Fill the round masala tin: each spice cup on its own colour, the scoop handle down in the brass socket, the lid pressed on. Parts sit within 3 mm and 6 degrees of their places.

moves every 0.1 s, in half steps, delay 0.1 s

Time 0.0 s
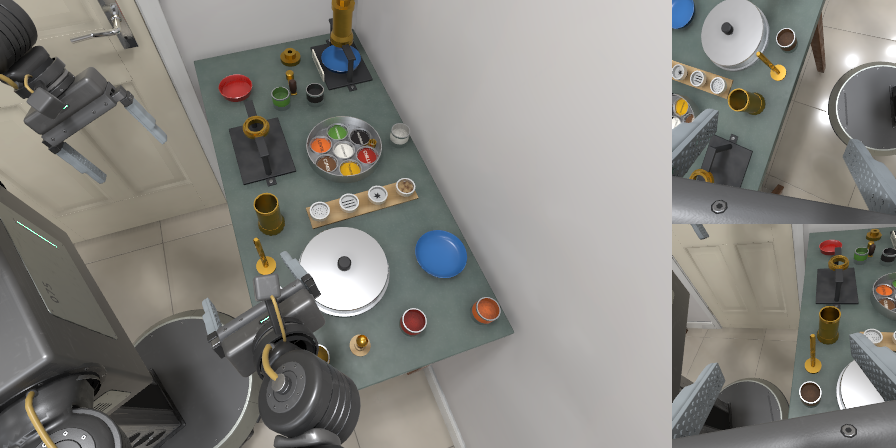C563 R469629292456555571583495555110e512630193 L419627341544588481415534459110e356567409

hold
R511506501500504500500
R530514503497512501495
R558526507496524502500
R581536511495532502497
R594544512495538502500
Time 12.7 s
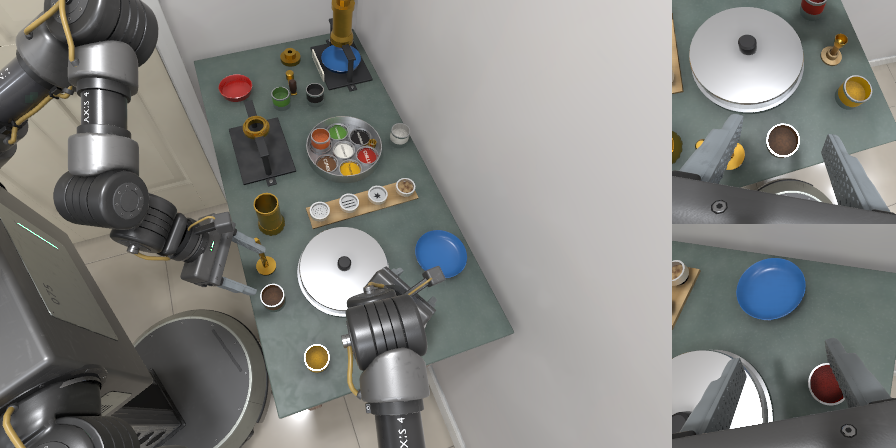C563 R538677305545576546572500430070e520625214 L465670309563577495490502401070e423584364

Re502494504 L515596490498496499500
L509594496
L504576498
L500550500
L497522501
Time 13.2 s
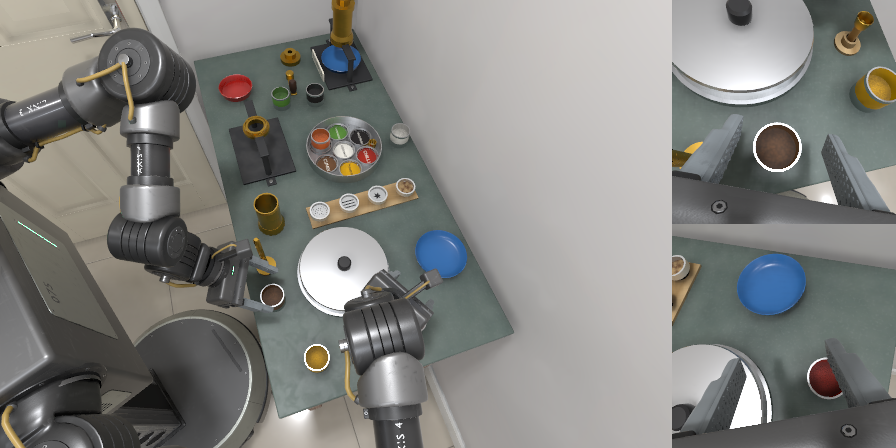C563 R537677304544577546572500431070e519624213 L469689307564577497495500400070e432602359

L497508501
hold
hold
hold
L500510500500500500497
L500522500
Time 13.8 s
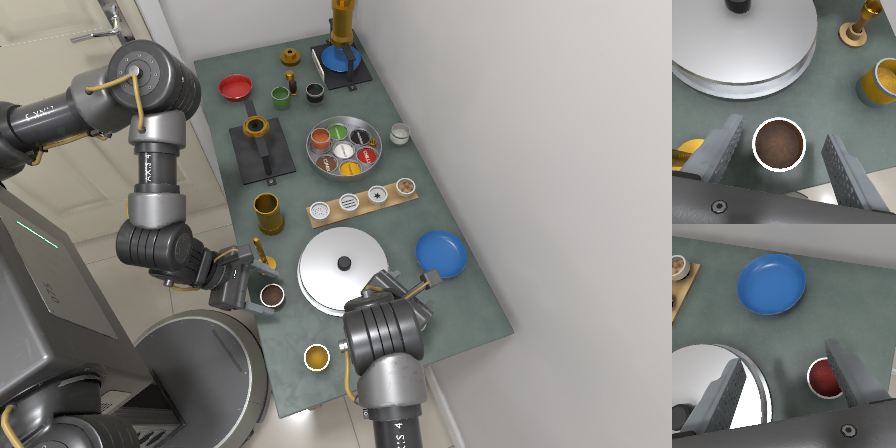C563 R537677304544577546572500431070e519624213 L469693307564576497495500400070e433604358

L500528500
L500526500
L500516500
hold
L499500502
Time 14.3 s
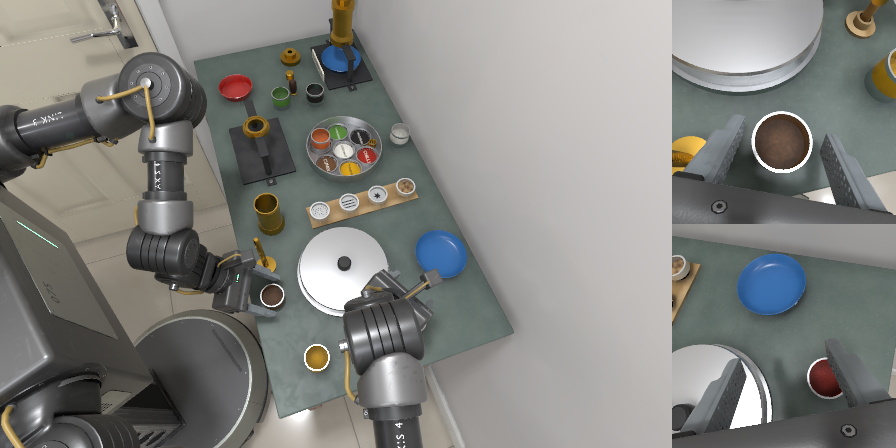C563 R537677304544577546572500431070e519624213 L469699307564576497495500400067e434609358

hold
hold
L500500500500500500476
hold
hold
hold
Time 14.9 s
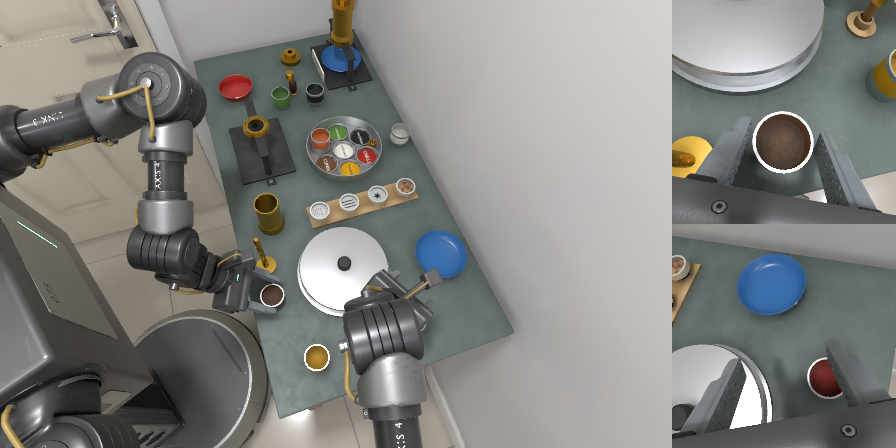C563 R537677304544577546572500431070e519624213 L469699307564576497495500400049e434609359

hold
L498500499500500500493
L498488499500500500504
L499466502500496500500
L502434504500490500500
L505404507500484500500
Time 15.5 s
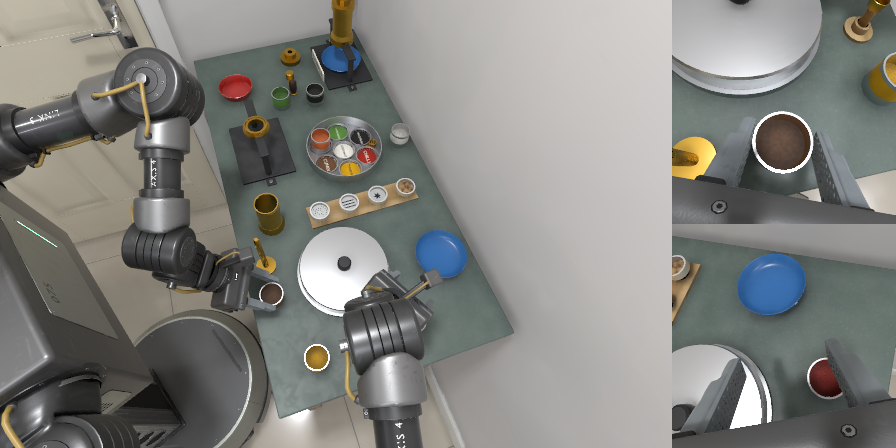C563 R537677304544577546572500431070e519624213 L469695307564576497496500400049e434607358

L513392517500476500500e470396476
L528396532500466500500e464396478
L546424549500464500500e468420487
L563458568500466500500e481462510
L572486589500470500500e491498532
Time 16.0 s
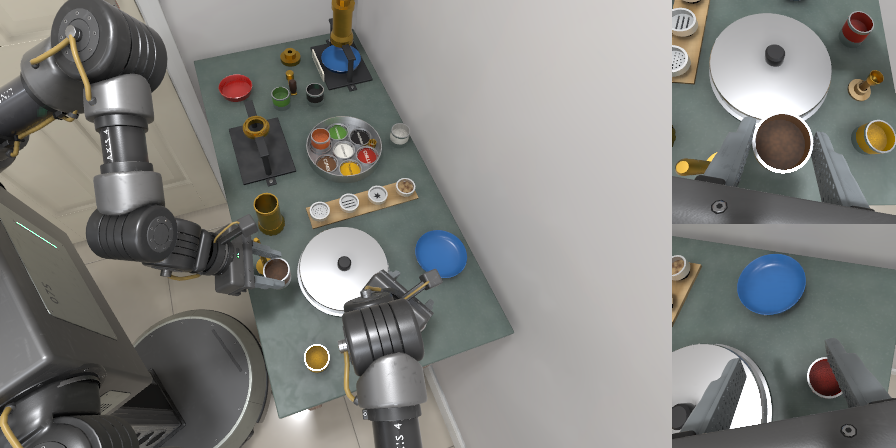C563 R537677304545576547572500431070e519624213 L475673314563577512519500402049e427586354

L570500604500470500500e495514545
L557500615501470498500
L540500619501470498500
L524498624501470498500
L512498629500472500500
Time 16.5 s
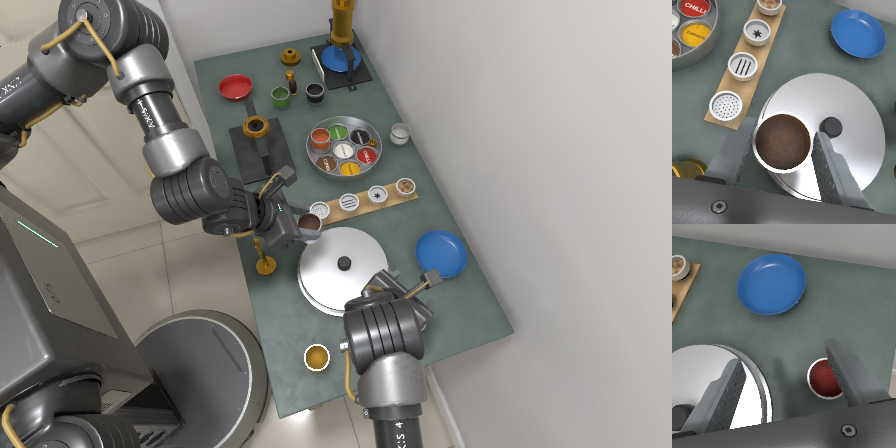C563 R537677304544577546572500431070e519624213 L489673340558577528543500410049e425587364

L505500629500472500500
L502500630500472500500
L503498628500472500500
L508498628500472500500e479508545
L516498626500472500500e486510533
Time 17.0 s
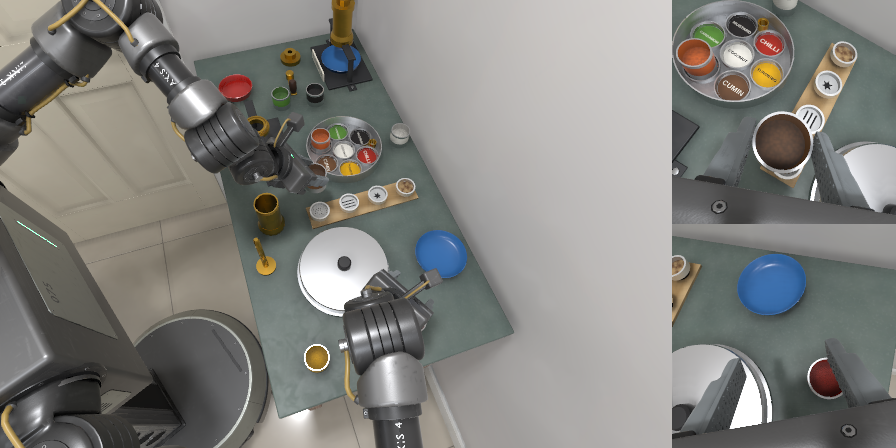C563 R537677304544577546572500431070e519624213 L490673368551577539561500421049e419590379

L523500626501470498500
L526516609501474498500
L525544590501478498500e513558517
L517562560502486501500
L508558530
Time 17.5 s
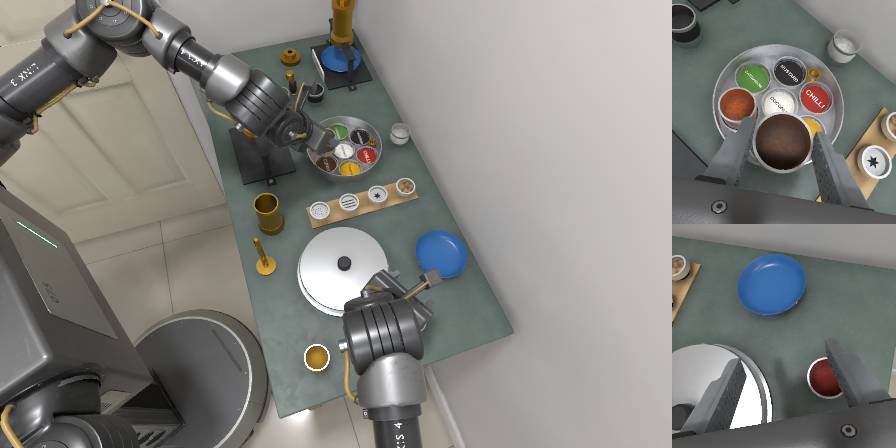C563 R537677304545577546572500431070e519624213 L495678397540577550578500438049e418596386

L502536508
L499516497
R498498499
hold
hold
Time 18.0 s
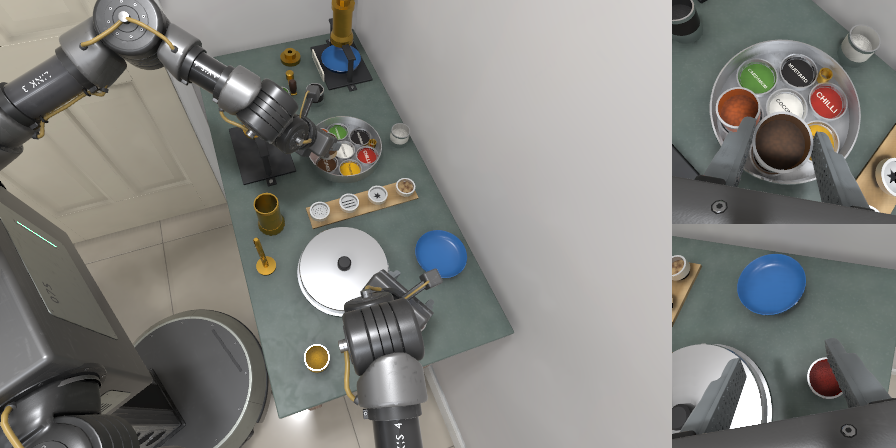C563 R537677304544577546572500431070e519624213 L496684400539577551579500439049e420603386

L500520500
L498540499
L498554499
L498552499
L498544499
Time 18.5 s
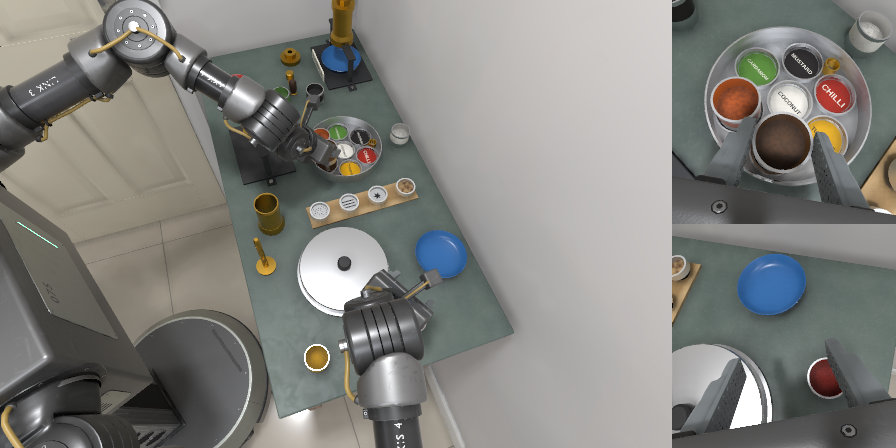C563 R537677304544577546572500431070e519624213 L496692400539577551579501439049e421607387

L498534499
L500520500
L500512500498500499510
L500506500498500499506
hold
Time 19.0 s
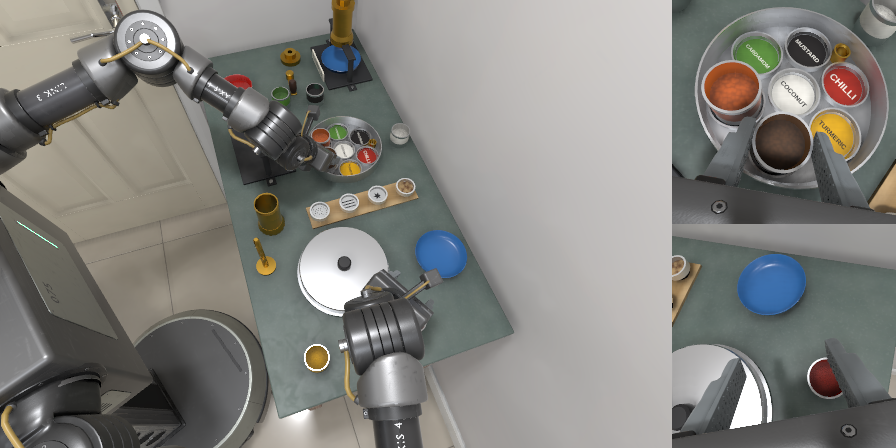C563 R537677304544577546572500431070e519624213 L496698400539577551579500439049e422612387

hold
hold
hold
L498478499
L495460504500504500504
L482448531501510498500
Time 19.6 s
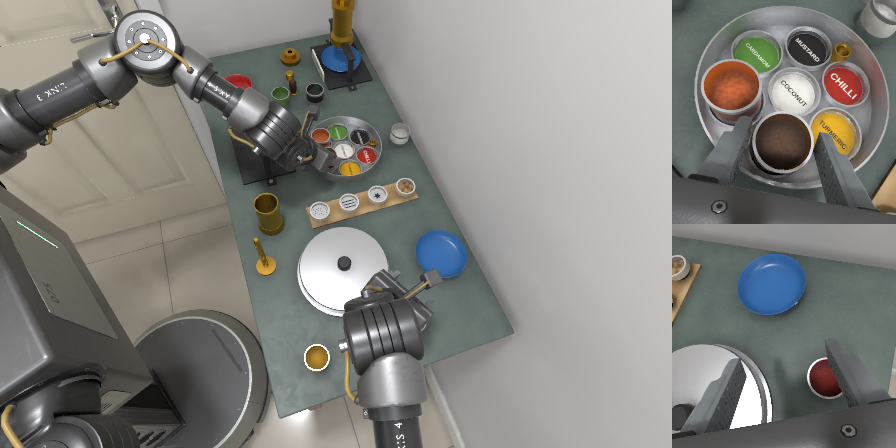C563 R537677304544577546572500431070e519624213 L496698399539577551579500439055e422612387

L465454563503518499506
L448466588501520498500e417458586
L440478597500518500500
L438484601500516500500
L439488599500518500504
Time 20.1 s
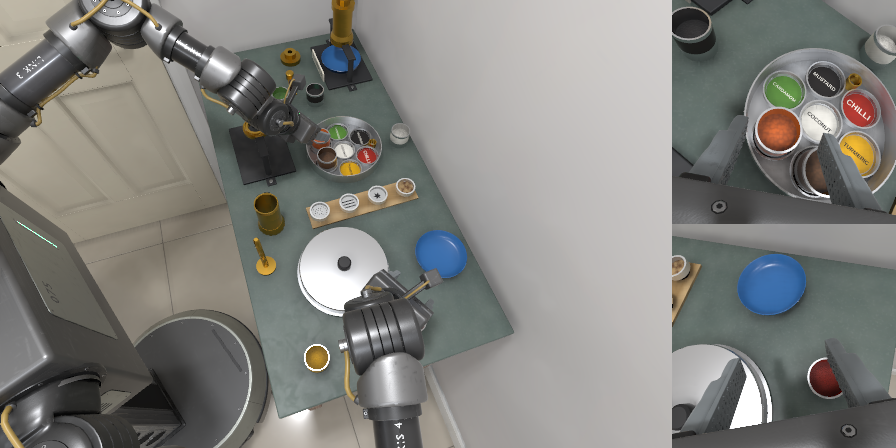C563 R537677304544577546572500431070e519624213 L487688414546576546571500430062e407603402

L442490598501518498500e390512580
L440490602501516498500e390518573
L439494599501516498500e398516559
L442496594500516500504e403518549
L454504573500516500500
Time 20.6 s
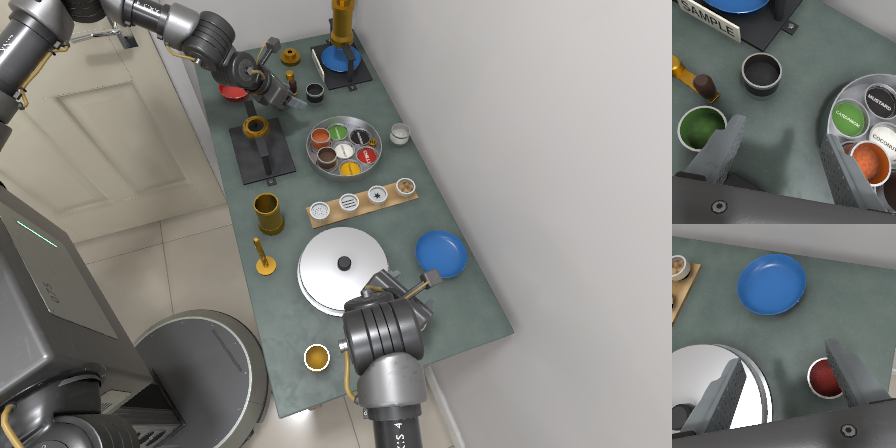C563 R537677304544577546572500431070e519623213 L473685437552575540560500420066e382604420

L469510551501514498500
L486508524
L495506509
hold
hold
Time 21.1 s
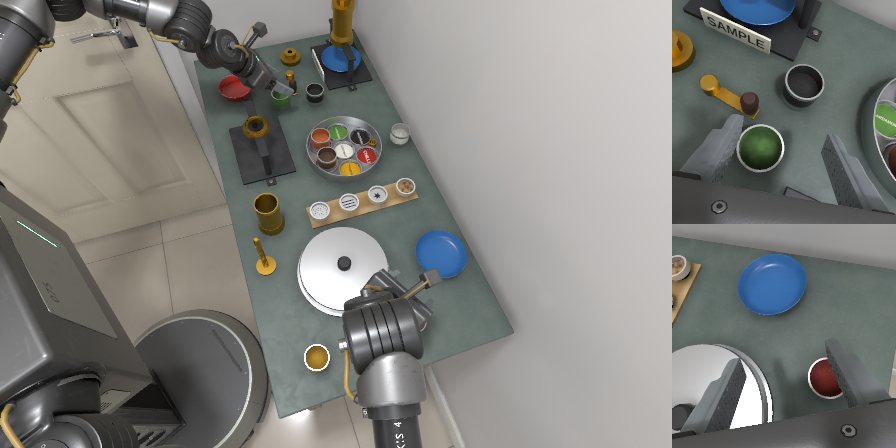C563 R537677304544577546572500431070e519624213 L466687449556575535553500415070e370608425

hold
B504500500
B517500500
L502500501 B532500500
B541500500
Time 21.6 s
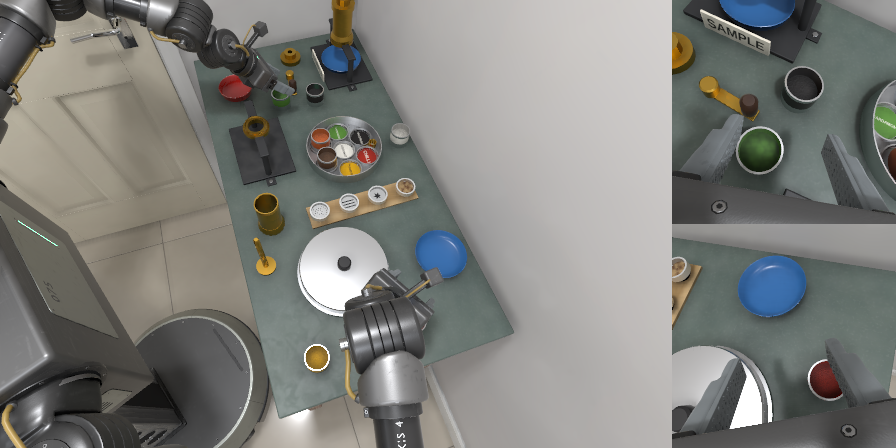C563 R538676305545576547572500431070e521624215 L467686449557574536553500415070e372608427

B539500500
B526500501
B510500497
B501500486
B499500468
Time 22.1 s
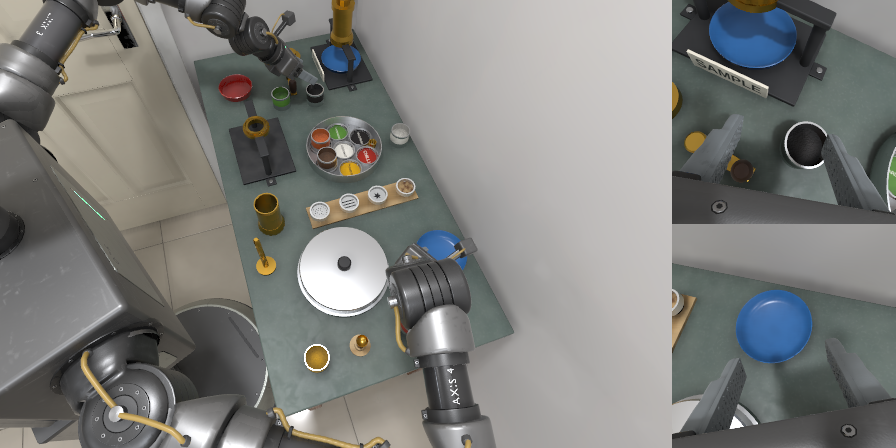C563 R553679317544577546572500431070e533623224 L481689462556576535553500415070e384608436

R493494487 L495490488 B499500451
B499500438
R514512504 L516514503 B500500431
B501500430
L496496499500502500500 B500500433
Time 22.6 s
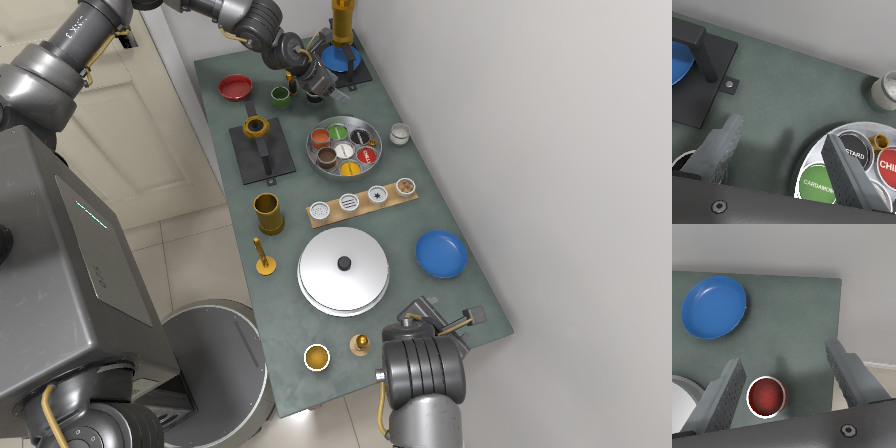C563 R553678286552577538559500419070e519624199 L508687441561575525538500407070e410608434

B500500444
L496496501500500500500 B500500458
B500500475
R503502507 L501504506
R499498506 L495502507
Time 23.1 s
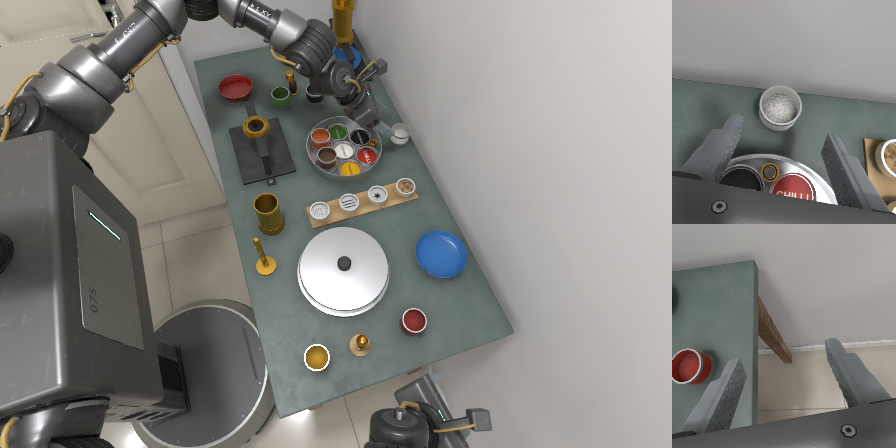C563 R550677256558577528544500410070e501624176 L534687416565575513520500402070e436608427

hold
hold
hold
L502500498
hold
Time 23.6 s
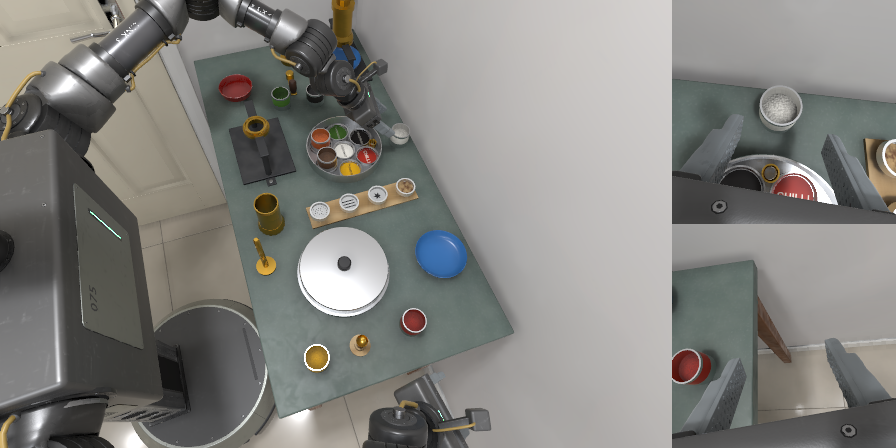C563 R550677256558577528543500410070e502624177 L533687416565575513520500402070e436608427

hold
L514500504
L533504509
L552512515
L560522518
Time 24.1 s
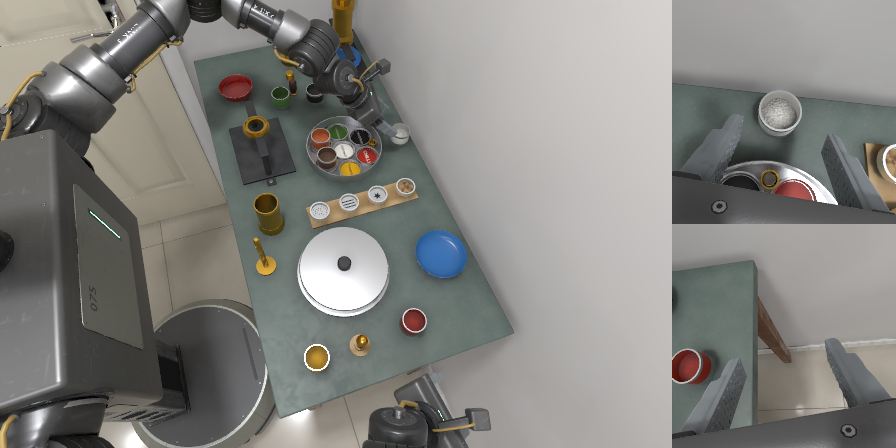C563 R550677256558577528543500410070e502624177 L536687417565575513520500402070e437609426

L546530514
L525528506
L508518501
hold
hold
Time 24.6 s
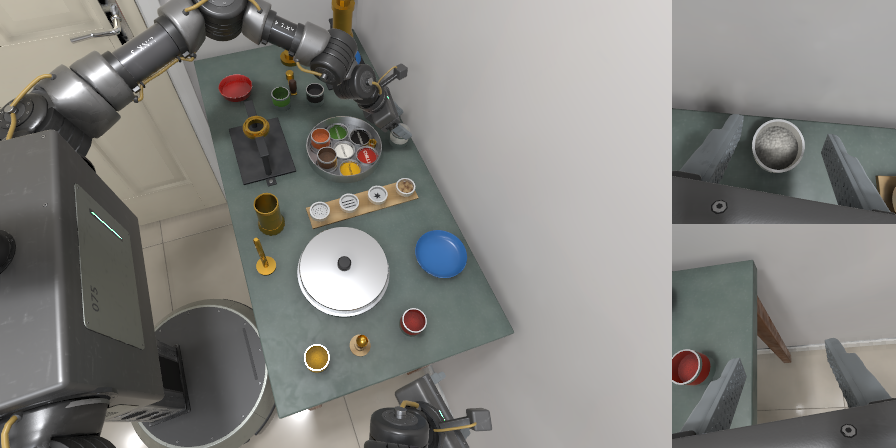C563 R550677256558577528543500410070e502624177 L545693420565575513520500402070e444615421

hold
L500512502500498500497
L498522502500498500496
L498530502500500500500
L500526502
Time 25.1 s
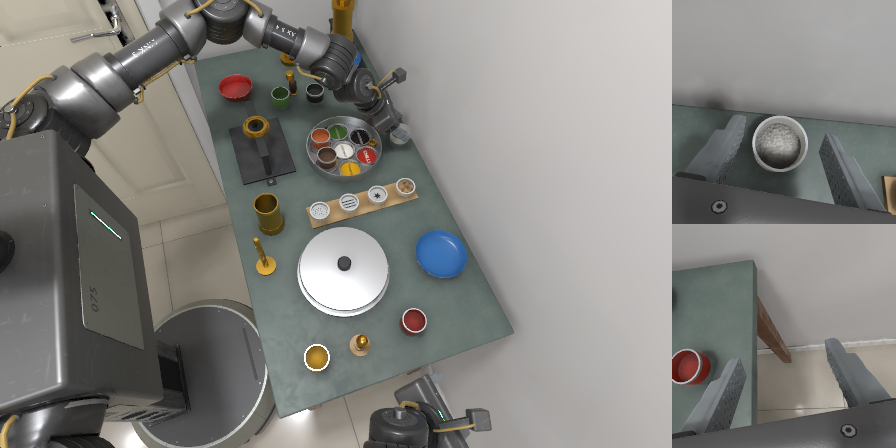C563 R550677256558577528543500410070e502624177 L545696420565575514521500402066e445616421

L498520502
hold
hold
L500498500
hold
L500500500500500500477
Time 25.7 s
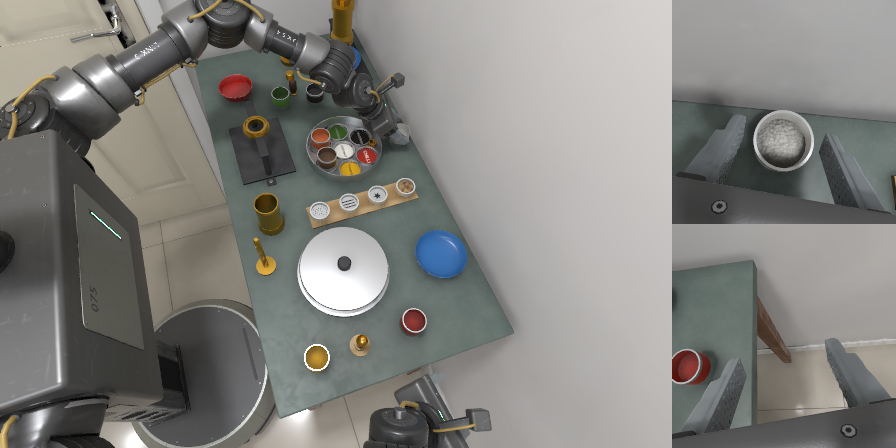C563 R550677256558577528543500410070e502624177 L545699420565575514520500402066e445619421

hold
hold
L500498500
hold
L500498500500500500493
L500488500500500500504
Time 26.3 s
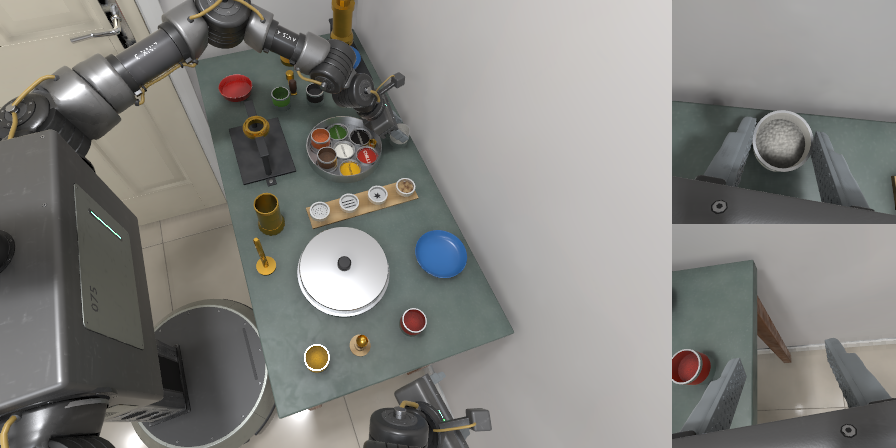C563 R550677256558577528543500410070e502624177 L545699420565575513520500402049e445619421

L498470500500498500500
L488444498500496500500
L473424494500494500500
L449422488500492500500
L424438482500492500500
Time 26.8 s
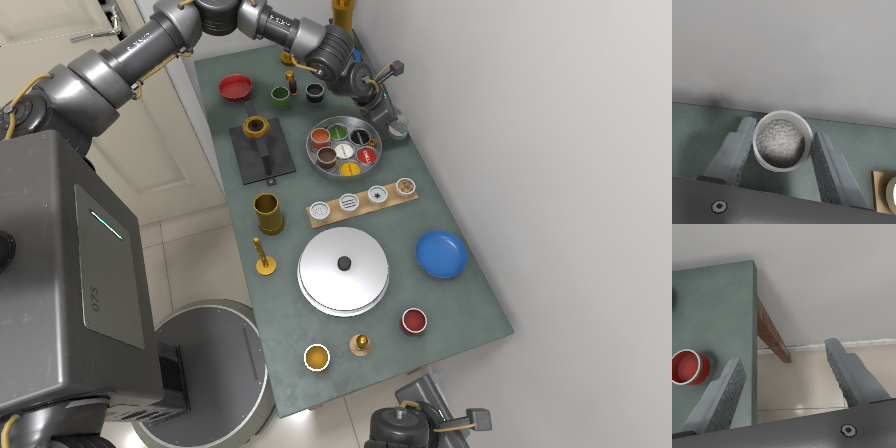C563 R550677256558577528543500410070e502624177 L542688419564575515523500403049e442613423

L403462476500492500500
L395484473500492500500
L393500473500494502500
L395508473500494502500e451486527
L411514475500494502500e465490519
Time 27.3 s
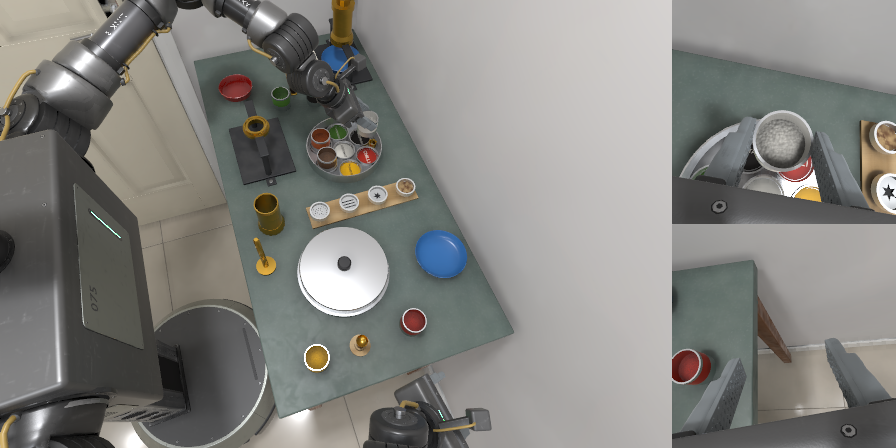C563 R550677256558577528544500410070e502624177 L519681413563575519529500404049e429605431

L436520482e480498511
L463520490500496502500
hold
L496504499
hold
